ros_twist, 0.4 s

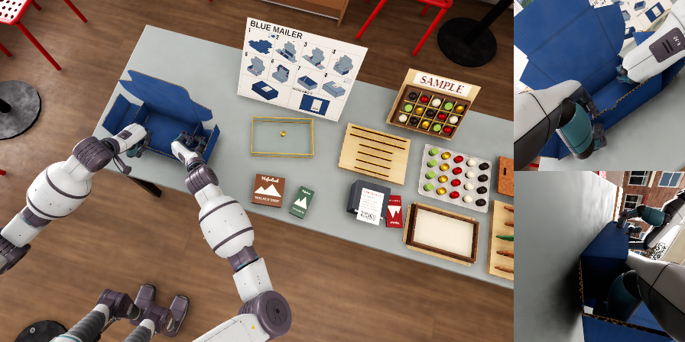R 771 -77 840, 89 -1 -46, 1 100 0, 0, tips 24 45 134, 28 64 136, 9 56 78. L 674 85 839, 7 -1 -100, -99 14 -7, 0, tips 24 -44 132, 28 -63 133, 9 -57 79. Base. Camera 377 -411 1936, 29 6 -96, 29 -96 2

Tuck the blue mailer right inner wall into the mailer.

right_twist: {linear: {x: -0.003, y: 0.000, z: -0.005}, angular: {x: 0.00, y: 0.23, z: -0.01}}
right_gripper: {position: 0.000}
right_thumb: {thumb_x: 0.000, thumb_y: 0.000, thumb_z: 0.000}
right_index: {index_x: 0.000, index_y: 0.000, index_z: 0.000}
right_middle: {middle_x: 0.000, middle_y: 0.000, middle_z: 0.000}
left_twist: {linear: {x: 0.020, y: -0.001, z: -0.004}, angular: {x: 0.00, y: 0.00, z: 0.00}}
left_gripper: {position: 0.000}
left_thumb: {thumb_x: 0.000, thumb_y: 0.000, thumb_z: 0.000}
left_index: {index_x: 0.000, index_y: 0.000, index_z: 0.000}
left_middle: {middle_x: 0.000, middle_y: 0.000, middle_z: 0.000}
cmd_vel: {linear: {x: 0.000, y: 0.000}, angular: {z: 0.000}}
